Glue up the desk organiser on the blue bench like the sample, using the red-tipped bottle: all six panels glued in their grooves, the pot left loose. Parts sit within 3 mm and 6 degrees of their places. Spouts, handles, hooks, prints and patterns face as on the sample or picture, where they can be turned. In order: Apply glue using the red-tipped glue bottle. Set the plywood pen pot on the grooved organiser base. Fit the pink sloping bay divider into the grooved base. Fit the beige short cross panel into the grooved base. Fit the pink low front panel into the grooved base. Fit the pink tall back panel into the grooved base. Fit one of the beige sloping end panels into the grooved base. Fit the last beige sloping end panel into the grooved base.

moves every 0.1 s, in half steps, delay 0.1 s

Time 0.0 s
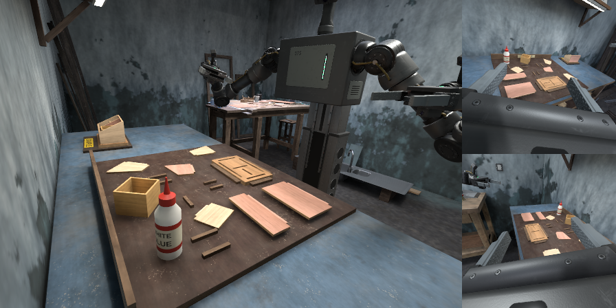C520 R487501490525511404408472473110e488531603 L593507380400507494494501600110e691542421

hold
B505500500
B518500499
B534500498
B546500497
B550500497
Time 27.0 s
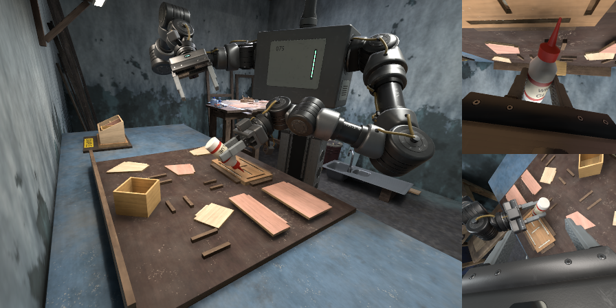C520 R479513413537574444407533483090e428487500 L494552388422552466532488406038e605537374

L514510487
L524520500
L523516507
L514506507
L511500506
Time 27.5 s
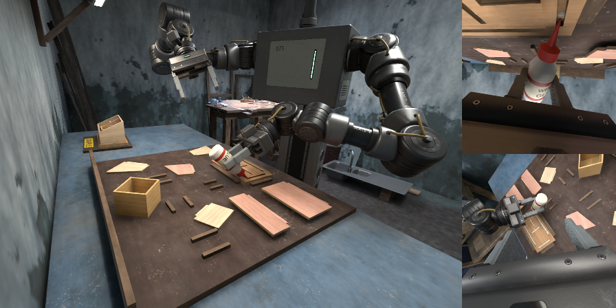C520 R479513413537574444407533483090e428487500 L497555384422552466532488406038e611537373

L513500509
L514500511
L516500510
L516498510
L516498510
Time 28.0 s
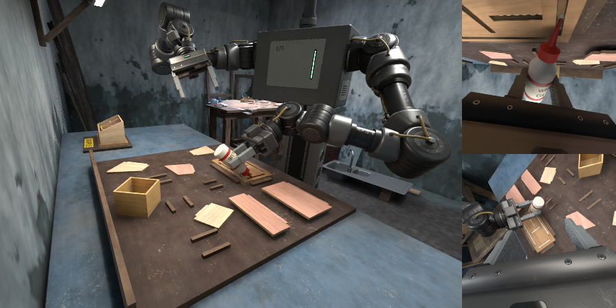C520 R479513413537574444407533483090e428487500 L501555386422552466532488406038e613538374

L514498511
L516500510e512498497
L516500510
L516498510
L516500510
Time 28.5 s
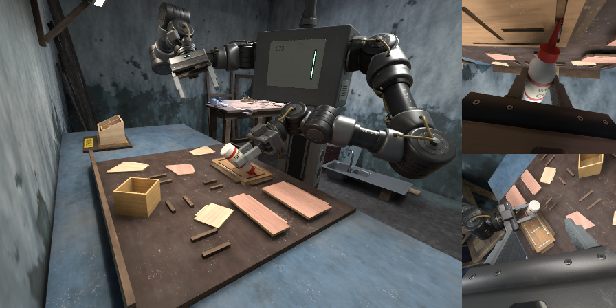C520 R479513413537574444407533483090e428487500 L505555389422552466532488406038e616538374

L516500510
L515498509
L513498509
L510498508
L505498506
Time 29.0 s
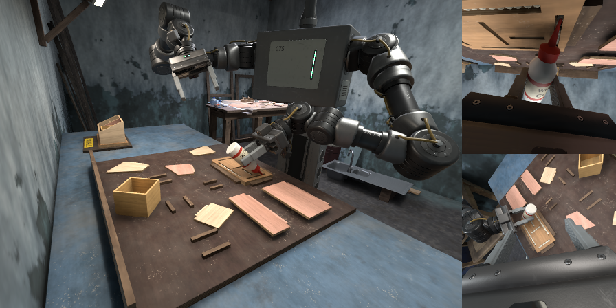C520 R479513413537574444407533483090e428487500 L509555391422552466532488406038e619540375

L489486500e479482488
L473470495498502501500e453464473
L472454486488510497500e446452463
L480448476475518494500e459444459
L479450454469524494500
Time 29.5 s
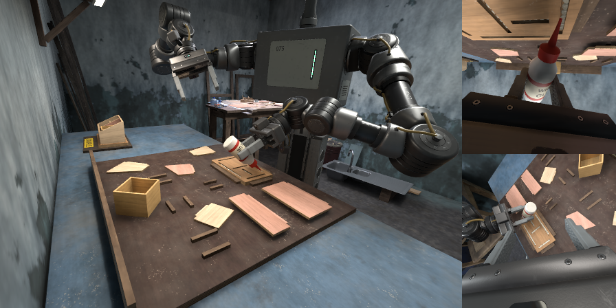C520 R479513413537574444407533483090e428487500 L506551391421552466531487406038e613535371

L473460431468524493500
L466468416467524495500
L463478414467524495500
L462484412465524496500
L463486414465522496500e506470484
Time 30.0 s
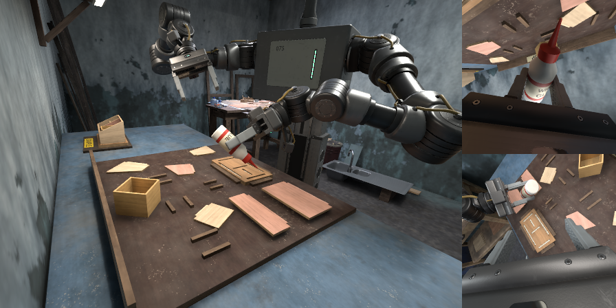C520 R479513413537574444407533483090e428487500 L498541374417547470508457410038e613523363

L464490411465522496500
L463494414466520498500
L470496428466520498500
L478498446466518498500
L489498470478512499500
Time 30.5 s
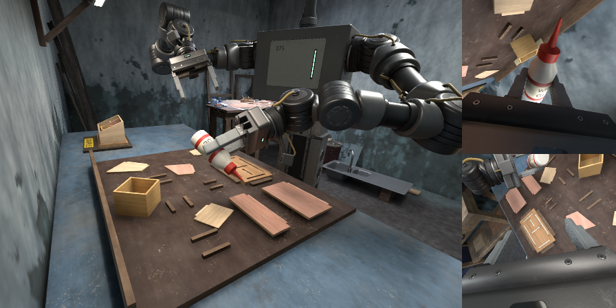C520 R479513413537574444407533483090e428487500 L488538352413541473491432427038e613517360

hold
L500498500
hold
hold
hold
R495508489502502504500e501490493 L501500502464516488500
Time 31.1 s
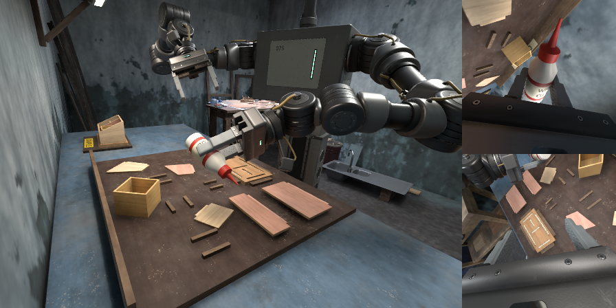C520 R479513413537574444407533483090e428487500 L487538348412539474487425435038e612516360

R488516473501506508500e502478486 L501498502426534477500
R478526446501510513500e506462471 L500498500406542472500
R467534423501512517500e513454457 L500500500406542472500
R459538409501512517500e522468442 L500500500407540474500
R456540404500512515500e528490432 L502500499406542472500
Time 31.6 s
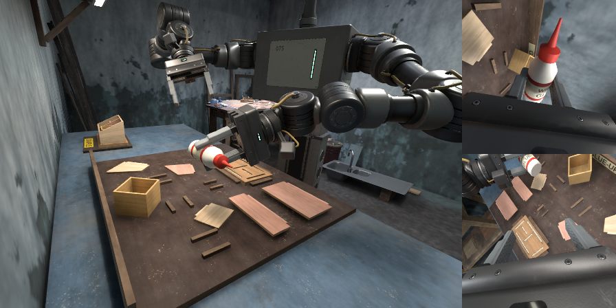C520 R475518403528578443404526488090e430480494 L487538349412539474461408492038e612509357

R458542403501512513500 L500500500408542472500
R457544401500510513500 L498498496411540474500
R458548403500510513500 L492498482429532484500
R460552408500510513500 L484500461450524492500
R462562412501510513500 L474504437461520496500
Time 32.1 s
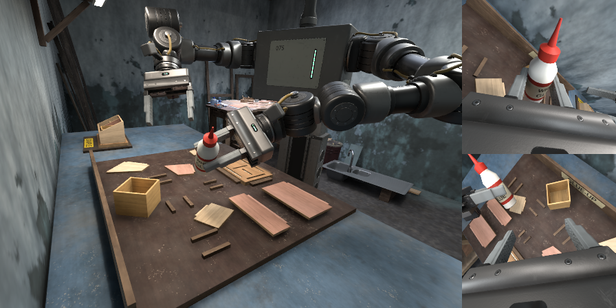C520 R464529378514581442401515497090e439480476 L486538347411538474455442568038e611501355

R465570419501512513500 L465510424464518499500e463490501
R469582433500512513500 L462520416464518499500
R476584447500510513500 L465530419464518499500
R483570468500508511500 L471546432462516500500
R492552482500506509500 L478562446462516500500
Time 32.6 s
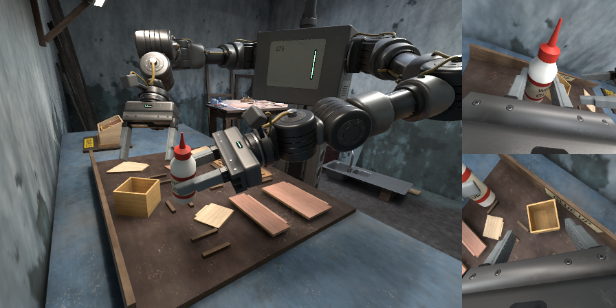C520 R455548359500582443400504506090e452486460 L478542328408533479468470590038e601500356

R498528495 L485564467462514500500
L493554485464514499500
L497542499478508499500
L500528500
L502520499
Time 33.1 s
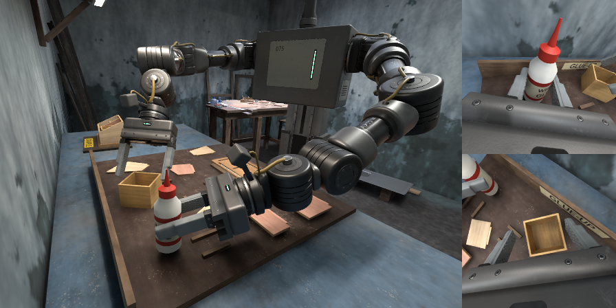C520 R454555357495582443400500509090e455490458 L474555320406528481480498598038e590509362

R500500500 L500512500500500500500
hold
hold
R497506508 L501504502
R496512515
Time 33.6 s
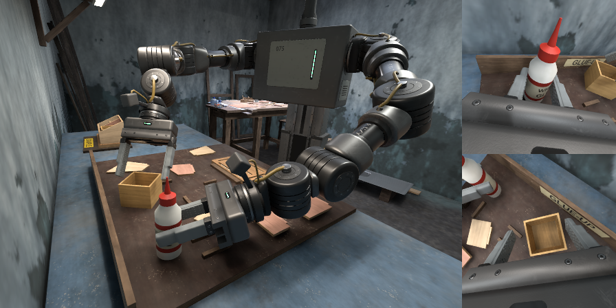C520 R454555357495582443400500509090e455490458 L474558320406527481480499598038e589511363

R493520519500498500500
R495528513
R495534502502498499500
R498532490
R500524485
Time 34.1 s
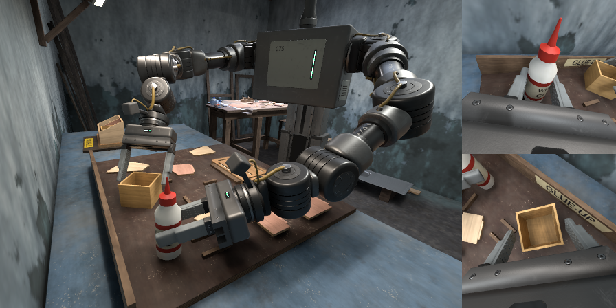C520 R453560360496582443400500508090e453493460 L474558320406527481480500598038e589511363

R501518488
hold
hold
hold
R499500498500500500460 L501506502502500499528
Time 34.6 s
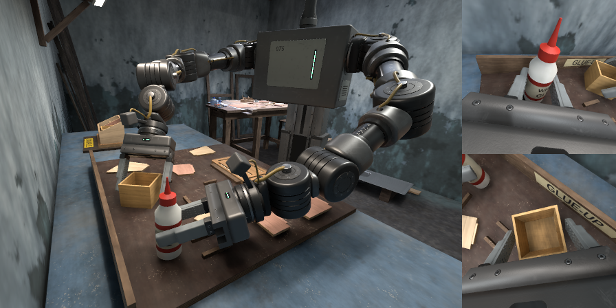C520 R453564358496582443400500507090e457495458 L474558320406527481480499598038e589511363

R499500498500500500460
R500500500500500500460
R500500500500500500460 L500500500500500500500
R501500502498500501460
R501500502498500501490
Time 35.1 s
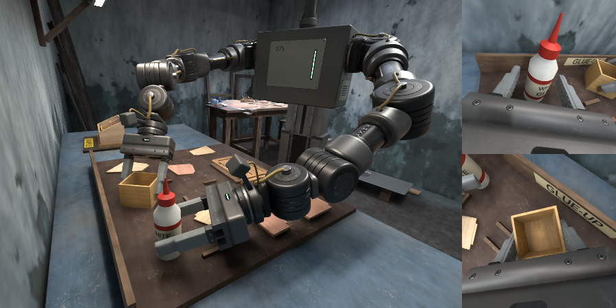C520 R452564357496582443400500507068e457495458 L474559320406527481480499598066e589512363

R501494502500498500490 L505498502
R500484500502498499490 L515492504
R507470506500496500500 L531482506
R519460518500488500500 L548470509
R534458535500480500500 L551460516502500495500
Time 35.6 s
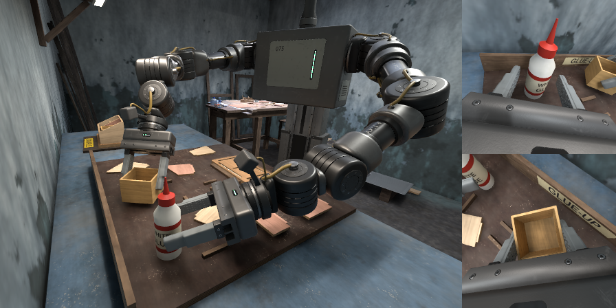C520 R453560358497582443400500505067e455493458 L478557321406527481480499598066e593510361

R553464555500474500500 L546450523503500488500
R568476572499474498500 L532444536505498478500
R574486581499476498500 L522446554508496470500
R577492583501476497500 L518450573508496465500
R580494584502478499500 L520460588508498465500e500414489
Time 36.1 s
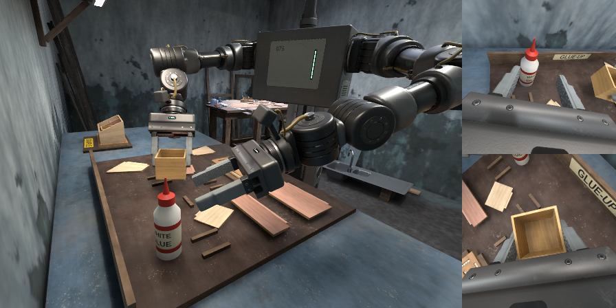C520 R469553374509582443401500484067e444491470 L488544330412543480477498597066e607494354

R580496584502480499500 L522470597508498465525e487422495
R582500584500480500500e483518534 L523478604509496467500e470428502
R580502584500480500500 L523484608509496467500e456434505
R580506584502478499500 L525492607507496468500e448440511
R579504583502476499500 L524494606509498467500e438436517
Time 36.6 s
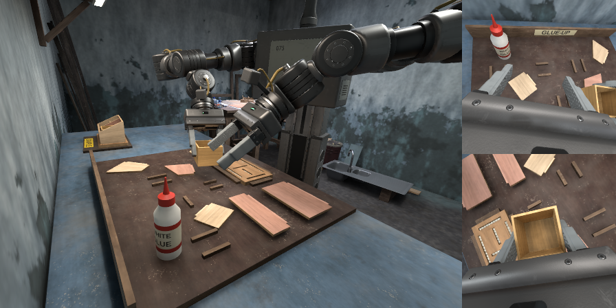C520 R489553395519582446406499467067e438495480 L494538356429568482474498597091e604476353

R577510582502474499500 L524498601508496465500e426438525
R570516571501474497500 L522498591509496463500
R554522557501476497500 L519500575509496463500
R534526537500480500500 L513502553509496467500
R517522519500488500500 L510502531506496475500
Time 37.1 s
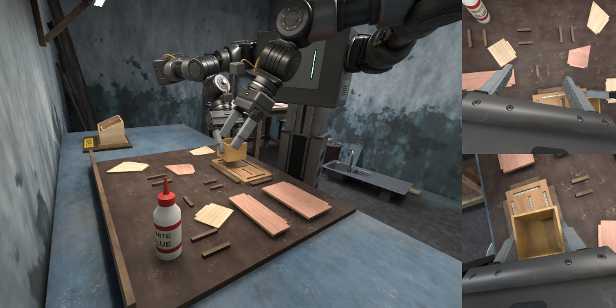C520 R506556413530582451415500447067e436498485 L500537378452586486471499596091e587461359

R507516506500494500500 L507500515504498485500
hold
hold
hold
hold
hold
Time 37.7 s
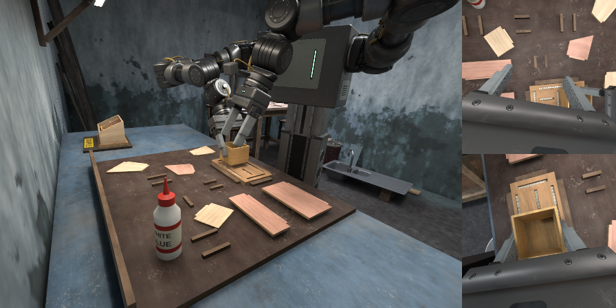C520 R507559415532582453417500444067e437501486 L501537381460591487469500595091e580458362

hold
L499502503
hold
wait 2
R499504498
R499508498
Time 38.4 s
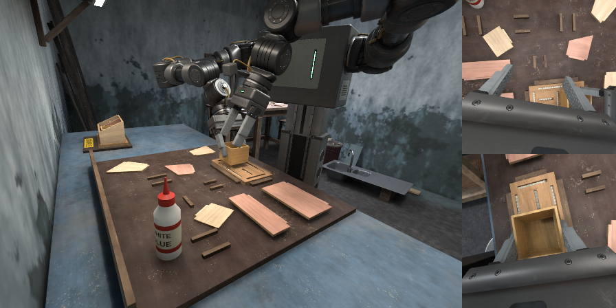C520 R507559415532582452417500444067e437501486 L501538381460591487470500595091e580458362

R500510500
R500508500
R500508500
R500506500
hold
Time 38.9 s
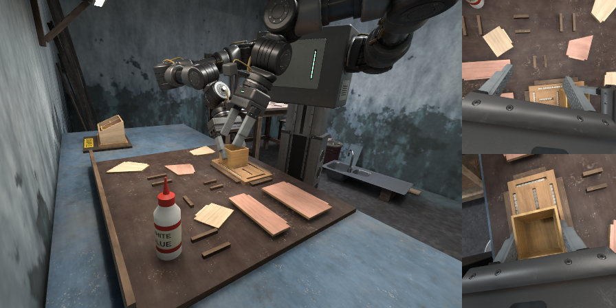C520 R507561414532582452417500444067e437503486 L501538381460591487470500595091e580458362

hold
R500502500
R500500500500500500513
hold
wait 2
R501498502 L500496500
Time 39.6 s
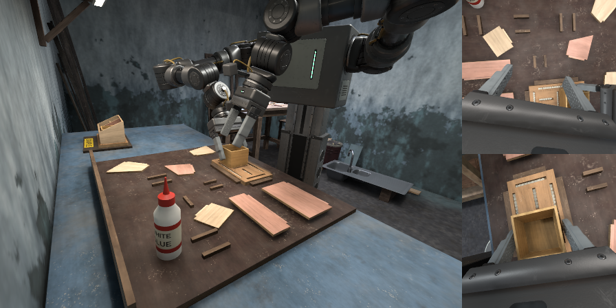C520 R507561414532582453417500444080e437503486 L501538381460591487469500595091e580458362

R498488505 L500482500
R495476509 L498464501
R490456516 L494434505
R483442521501500497500 L491412509
R476428520505502491500 L482398515
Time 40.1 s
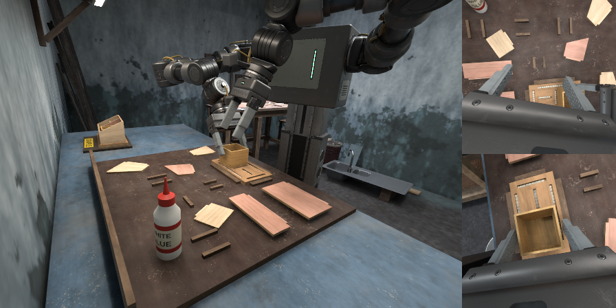C520 R505557416532582453417500444080e435499487 L500531381460591487469500595091e581453363

R466422518507506486500 L477400522e487430534
R448424511510508478500 L463410530
R431432507511508475500 L450426540
R415444506511508475500 L437460551
R406456505510508478460 L433496555
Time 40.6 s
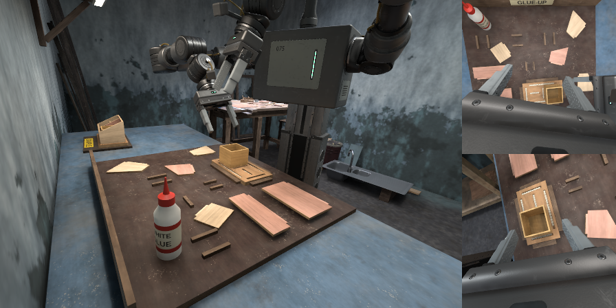C520 R495538420541580456415515449080e429488498 L493507387460591487470500595091e576438372

R400468506510508478460 L435538550
R399472504510508478460 L443566544
R399480504511506480460 L457588535
R398482503509506481464e497476517 L466596526
R397484505510508478500 L474604521
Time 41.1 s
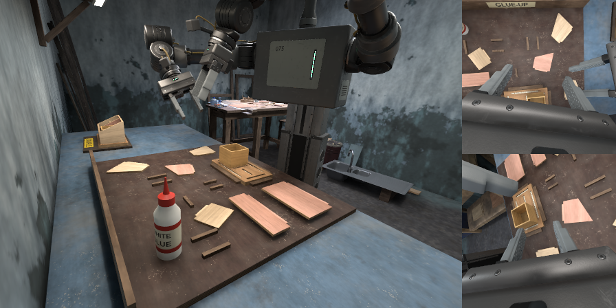C520 R472530421552575459417534456051e425483511 L478514399460591487469500595091e559444382

R400486506512510477500 L481604515
R412488505513510475500 L486606513
R428488502513508475500e507466466 L489606509e474568505
R453490499511506480500e506464469 L494604507e478566505
R471492500507506486500e506476480 L497598503
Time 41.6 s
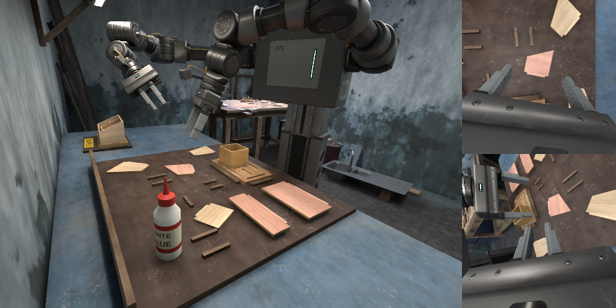C520 R445526423566565462425557467022e426477508 L472544404460591487469500595091e550462384

L499576503
L499552503
L499526503
L500508500
hold
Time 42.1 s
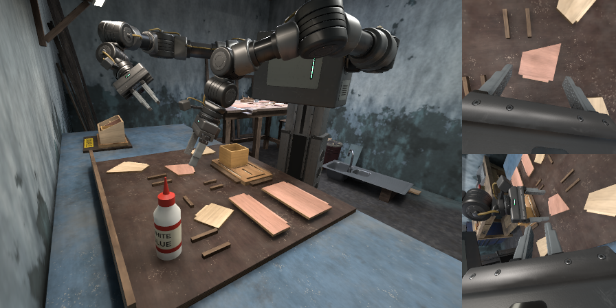C520 R442525423569561462428563471022e426474505 L471561405460591487470500595091e548474385

hold
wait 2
L502498499
hold
L502498499
hold
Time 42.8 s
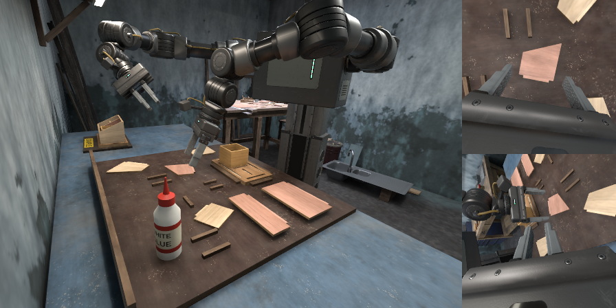C520 R442525423569562462428563471022e426474505 L472561404460591487470500595091e548473384

hold
L497506499
L495514498
L489526496
L485532496
L487530495
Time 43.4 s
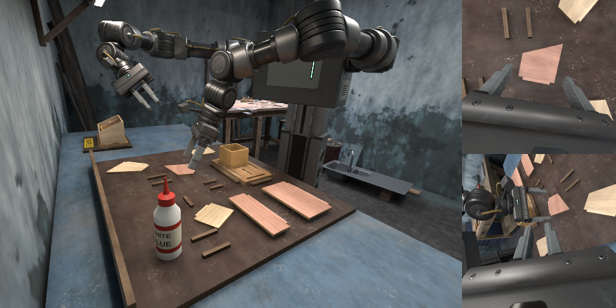C520 R442525423569562462428563471022e426474505 L470564404460591487470500595091e547476385

L490522498
L497510497
hold
hold
L500500500500498500460
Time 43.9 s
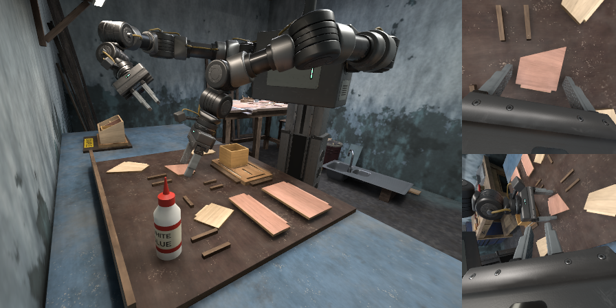C520 R442525423569562462428563471022e426474505 L468569403460591487470500595091e546479387

L500500500500498500460
L500500500500500500460
L500500500500500500460
L500498500500500500490
R504498498 L501490502500500500490
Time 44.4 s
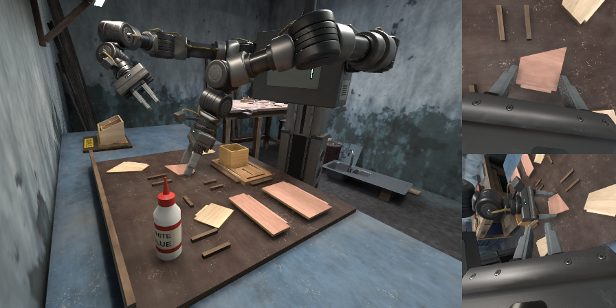C520 R442525423569562462428563471022e426474505 L468569403460591487469500595074e546479387

R508500494 L501476502498502501490
R515500489 L501456497495504504500
R521500484 L502440495493506510500
R528500479 L505428491488512517500
R532502474 L508426488483516521500
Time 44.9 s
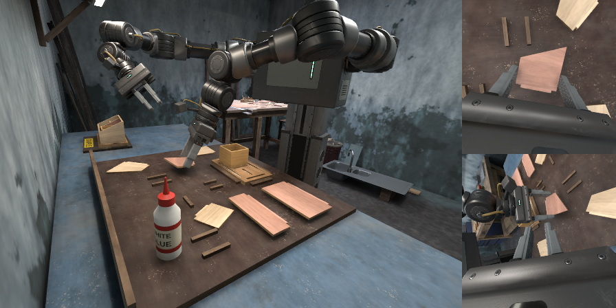C520 R444525421569562462428563471022e426474504 L468561403457589486471502596074e547474385

R537500470 L513434481480520524500
R541502468 L519442478480520524500
R542504468 L523454474481520526500e553472456
R542506466 L526462471481520526500e560482453
R542504466 L531472471479520527500e568504447
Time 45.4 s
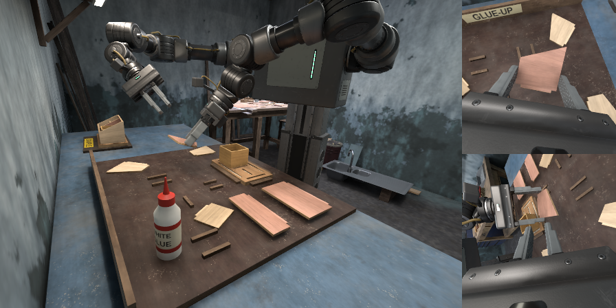C520 R453525414569562462428563471022e427478500 L471546399439577481484512598074e558464375

R541506468 L531478471479520527500e573514447
R541508468 L531486471480520524500e575528448
R539510469 L530490473480520524500e581540450
R535512471 L527494477481520526500e580552455
R532514474 L523498478479520527500e575560462
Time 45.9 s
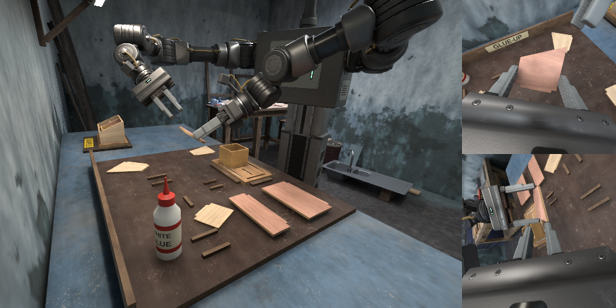C520 R464527405569562462428563471022e430481494 L480539391419555482498529596074e576468362

R528512479 L519500483479520527500
R521510484 L512500488480520524500e559576480
R513508490 L506500495485516520500e545570488
R510508493 L503500497490510516500e531558495
L500500500493506510500
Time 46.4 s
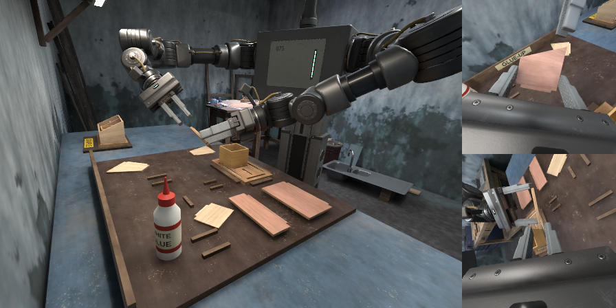C520 R470530400569562462428563471022e432484490 L484539387407535488506545589074e592484356

L500500500497502503500
hold
hold
hold
R507504497
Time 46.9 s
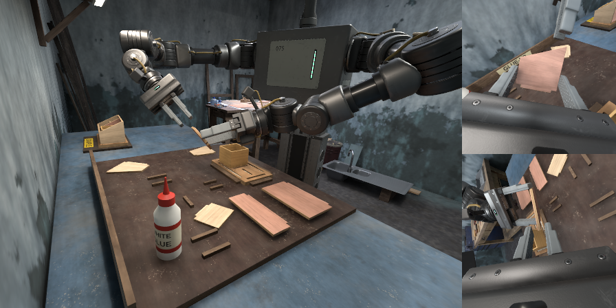C520 R471531399569562462428563471022e432484489 L484539387405531489506547588074e594488355

R515510493
R524518489
R529522487
R527520488
R520516491
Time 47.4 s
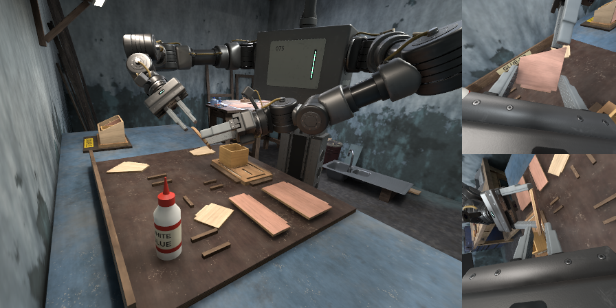C520 R475534397569562462428563471022e433487487 L484539387405531490506547588074e594488355

hold
hold
hold
R500500500500500500478
hold
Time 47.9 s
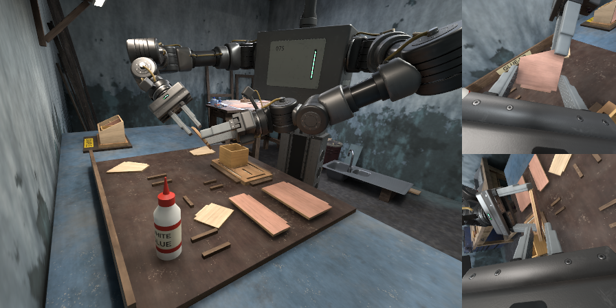C520 R478536396569562462428563471022e434489486 L484539387405531490506547588074e594488355

hold
hold
hold
hold
L500500500500500500517
hold
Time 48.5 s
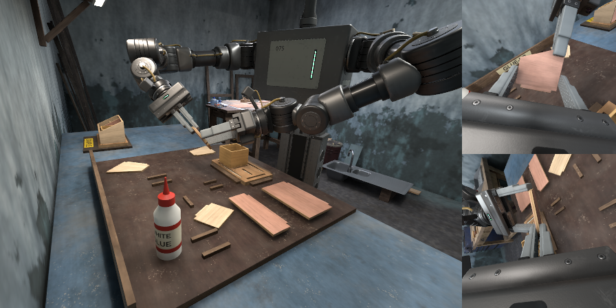C520 R478536396569562462428563471005e434489486 L484539387405531490506547588074e594488355

hold
hold
hold
hold
L507498501
L519494502
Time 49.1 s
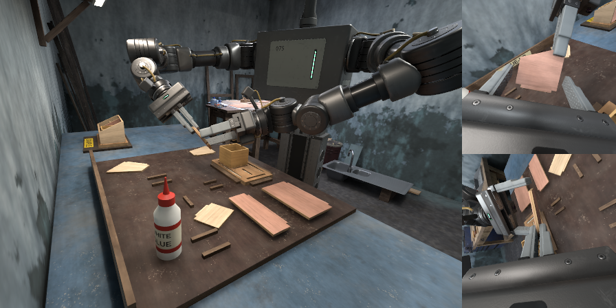C520 R478536396569562462428563471005e434489486 L484539387405531490506547588091e594488355

R501498502499498503500 L533484505
R503498501498492505500 L546474505501500497500
R503498503495484509500 L545456497503504492500
R506496504494474511500 L534438487506506484500
R509496505491468515500 L517428470512508477500e522350501
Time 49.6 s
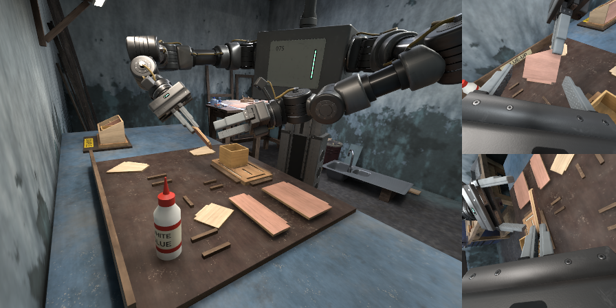C520 R478536396569564466428559464005e434487484 L493532387406534492509546588091e602483353

R511496506490466518500 L505430449513510470500e517346514
R515496509490466518500 L498450428513510466495
R519494507490466518500 L499474410514510463500
R520492504490466518500 L500504403515510465500
R522494505490466518500 L501532405516510467500
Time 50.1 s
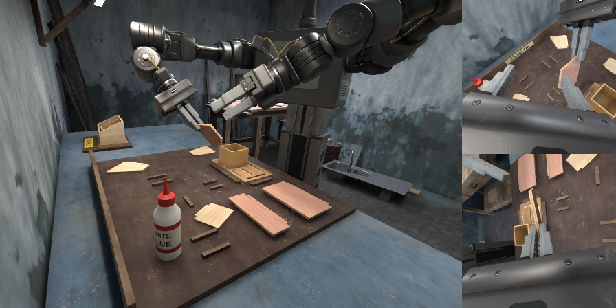C520 R481535398567572481435544438005e439477476 L494520370419558504527531591086e606452356

R524494504490464518500 L499556415515510469500e466530498
R525494506490464518500 L499576426512510473500e453546497
R526494508492466517500 L499592441511510475500
R528492509492466517500 L501600453510508478500
R529492506490466518500 L503604468508506479500
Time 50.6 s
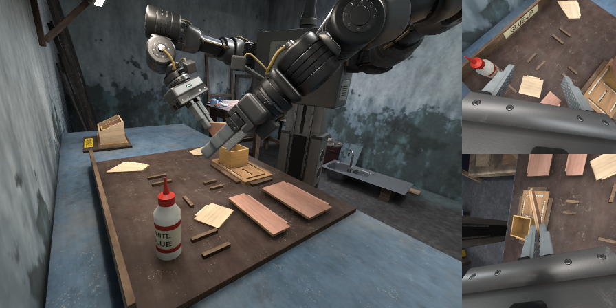C520 R487534399560580493450531419005e445467468 L494535352435574518540513591086e597458356

R531494506490464518500 L503606477507506481500e446574507
R529494506490466518500 L502592486505504487500
R529494506490466518500 L502570495504502489500
R530494508490466518500 L501540497
R529494506490466518500 L500516500501500497500
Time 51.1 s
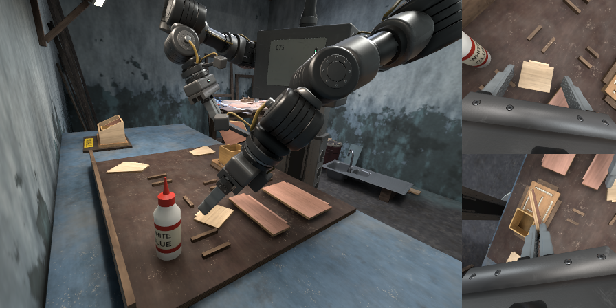C520 R495532401546589503476516404005e453458462 L495560346448582526545500589086e584475358

R529494506490466518500
R528496505490466518500
R526498504490464518500
R523498503490464518500
R520498504492466517500
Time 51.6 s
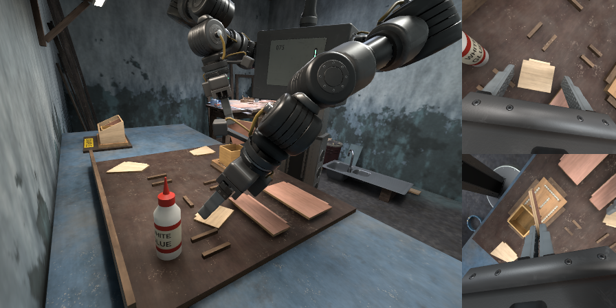C520 R502531402530595507506506400005e461450456 L495562346449582526545500589086e582476359

R520500504490466518500
R516502501490466518500
R513504500490466518500
R511506500490466518500
R509506500490466518500
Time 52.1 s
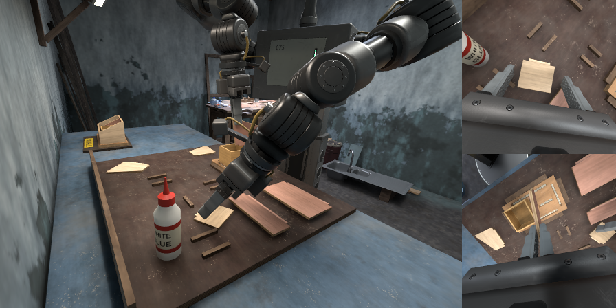C520 R506532403514599506532501405005e470444453 L495561346449582526545500589086e582476359

R504512500491468515500
R502524499492474512500
R501540502495482509500
R501554502498490505500 L500500500
R497558503
